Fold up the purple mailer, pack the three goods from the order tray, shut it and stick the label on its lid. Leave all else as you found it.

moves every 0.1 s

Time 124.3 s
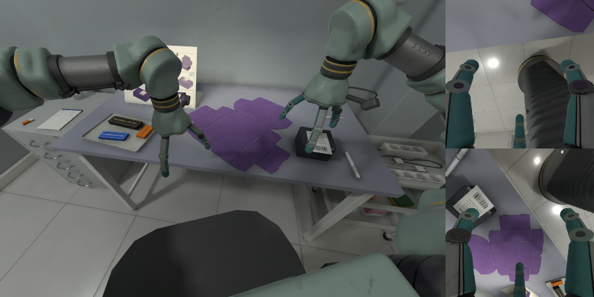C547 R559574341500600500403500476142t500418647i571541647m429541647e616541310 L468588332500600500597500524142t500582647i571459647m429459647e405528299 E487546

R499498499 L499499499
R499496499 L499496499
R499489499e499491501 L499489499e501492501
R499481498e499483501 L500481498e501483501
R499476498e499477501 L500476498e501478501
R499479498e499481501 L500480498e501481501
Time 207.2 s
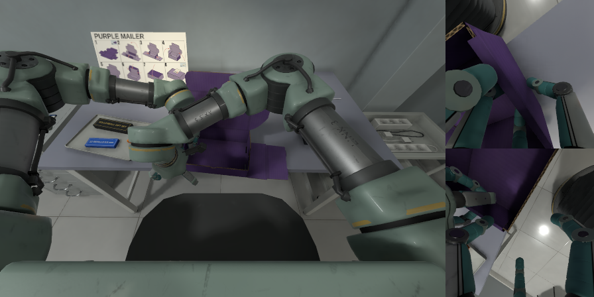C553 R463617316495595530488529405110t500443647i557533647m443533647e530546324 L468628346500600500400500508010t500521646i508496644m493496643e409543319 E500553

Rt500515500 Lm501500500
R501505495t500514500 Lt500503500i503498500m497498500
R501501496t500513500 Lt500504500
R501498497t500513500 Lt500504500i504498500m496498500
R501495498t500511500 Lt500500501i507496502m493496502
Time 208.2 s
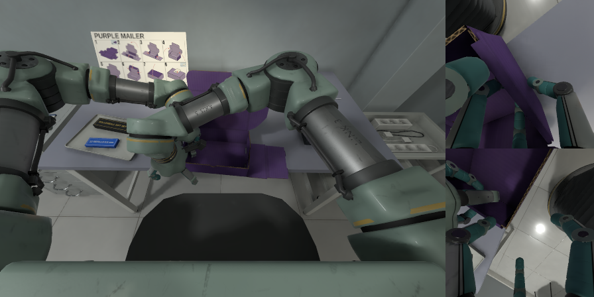C553 R464614315495597525489524404109t500444648i557533647m443533647e531545324 L468628345500600500400500508027t500523647i518489646m482489646e409543318 E500553

Rt500491499 Lm498500501
R501499499 Lt500498500
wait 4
Lt500498499
hold
hold
Lt500499500i496503500m504503500
hold
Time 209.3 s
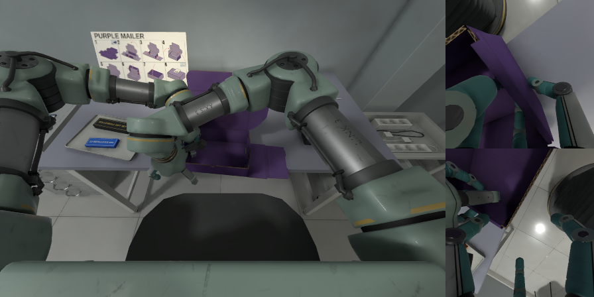C553 R464614315495597525489524404115t500435647i557533647m443533647e531545324 L468628345500600500400500508028t500523647i518489646m482489647e409543318 E500553

L500498499i501500500m505503500
L499497499i502499500m505504500
L499496499m506504499
L499496499m506505499
L500496499m507505499
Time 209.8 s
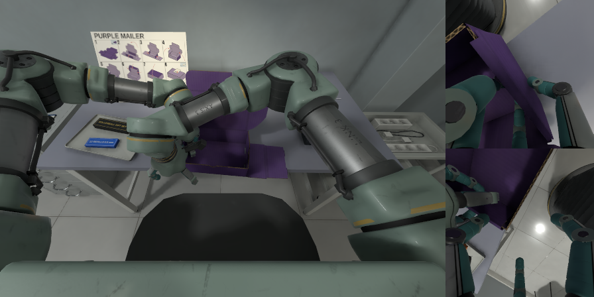C553 R464614315495597525489524404115t500435647i557533647m443533647e531545324 L468627345500600500400500508024t500523647i519489647m487491648e409542318 E500553

L500496499m506505499
Lm507505498
L500497499m508506498
Lt500494497i494504497m508506495
Lt500484493i483510491m518512487
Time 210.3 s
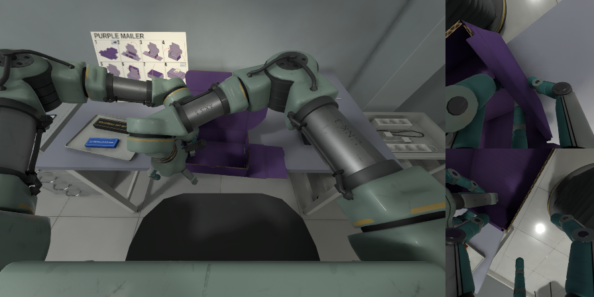C553 R464614315495597525489524404115t500435647i557533647m443533647e531545324 L467627345500600500400500508017t500522647i516490645m494495647e408542318 E500553

L501498499t500477488i474515484m525516478
Lt500478488i477513484m524516478
Lt500481490i481510487m521515481
hold
hold
Lm521515482
hold
L501498499
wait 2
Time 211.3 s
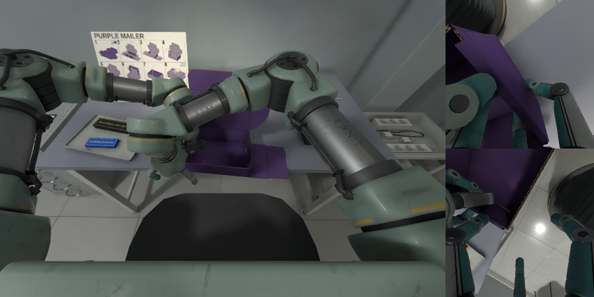C553 R464614315495597525489524404115t500435647i557533647m443533647e531545324 L467627345500600500400500508003t500516644i508496642m498497644e408542318 E500553

R500499499 L501500499t500482491i483509488m520514483
R498499499 L501501499
R498501499 L501503499t500483491i484509489m519514484
R499504499 L500503499
R501508499 Lt500484491i485509489m518513484
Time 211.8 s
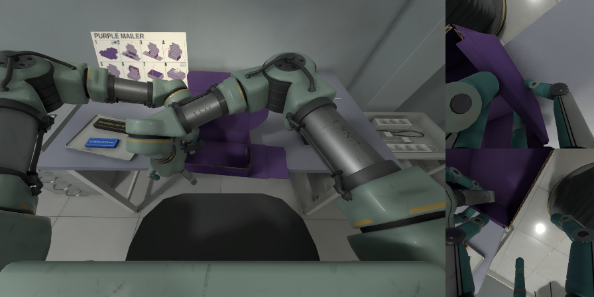C553 R463615315496597525489524404115t500435647i557533647m443533647e531545324 L467628345500600500400500508004t500516645i508495642m498496644e408542318 E500553

R501511499 Li485508490m518513485
R501511499 L501499499
R501511499
R501512500
R501513501t500503501
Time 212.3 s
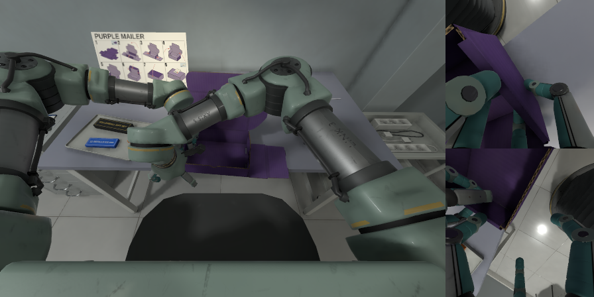C553 R463618316495596528489527404118t500431645i557533647m443533647e529547324 L467628346500600500400500508004t500516645i508495642m498496644e408543319 E500553

R502513502t500505502
R502513502
Rt500507503
Rt500509503
Rt500510503
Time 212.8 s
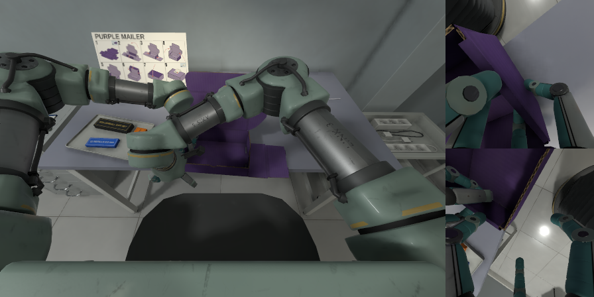C553 R462619316495595531489530405118t500430645i557533647m443533647e528547324 L467628346500600500400500508004t500516645i508495642m498496644e408543319 E500553

Rt500511503
Rt500511503
Rt500512503 Lt500485492i486508491m517512486
R502513501t500512503 L501499499t500486493i488507492m516512488
R502515501t500513503 L501500499t500487493m515511488
R503517501t500513503 L501501499i489506493m514511489
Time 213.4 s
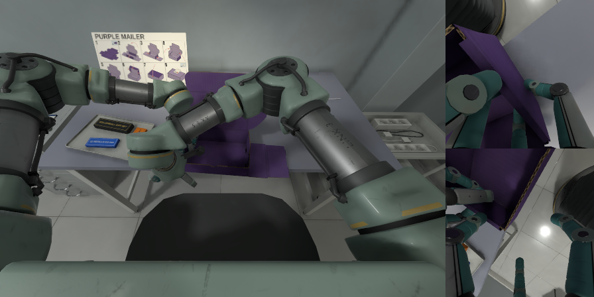C553 R462619316495595532488531406118t500431646i557533647m443533647e528547324 L467629347500600500400500508004t500516645i508495642m498496645e408543319 E500553

R503517501t500514503 L501502499t500488494
R503518502t500515503 L501503499i490506494m513510490
Rt500517503 L501503499
Rt500518503
R503517502t500519503
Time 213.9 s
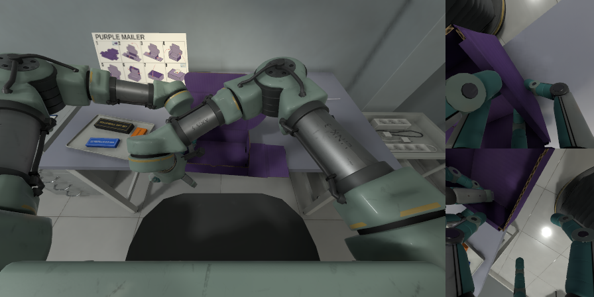C553 R462620317495594534488533406118t500431646i557533647m443533647e527548325 L467629347500600501400500508004t500516645i508495642m497496645e408544320 E500553

Rt500519503
Rt500520503
Rt500521503
Rt500522503 L500500501500500500500
hold
Rt500523503
Rt500524502
hold
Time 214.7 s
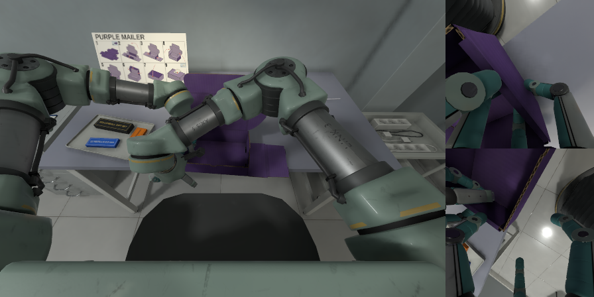C553 R462620317495594534488534407117t500432646i557533647m443533647e527547325 L467629347500600501400500508004t500516645i509495643m498496645e408544320 E500553

Rt500525502
Rt500525502
Rt500525502 Li490506493m512510490
Rt500525502 Li491506493m511510490
R503514500t500518502i497498500m503499500 Lt500492496i494504495m508508493
R503500500t500517501i491494500m509495500 Lt500497499i499501499m502503498
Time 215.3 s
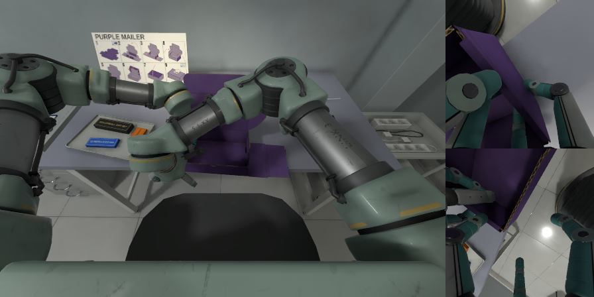C553 R462620317495594534488533406116t500433646i556533647m444533647e527547324 L467629347500600501400500508005t500516644i509495642m497496645e408544320 E500553

R507485499t500515501i491494500m509495500 Lt500501500i502500500m498500500
R520473498i490494500m509494500 L501501499500501500500t500502500i504499500m496499500
R537466494492501501500i490495500m509494500 L502499497500502500500t500503500i504499500m494499500
R553469493493506506500i491495500m509495500 L502487496t500504500i505498500m494499500
R561476494491512511500t500503500i496498500m504498500 L502473496500502500500t500515501i513493502m478490501
